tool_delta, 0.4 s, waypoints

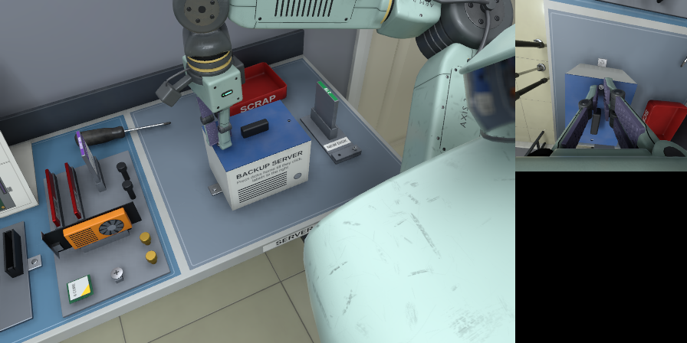R -82 478 482, 0 100 0, -55 0 84, 9. Camera 611, -3 77 64, 100 4 0

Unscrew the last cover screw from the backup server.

R502504501500501409491
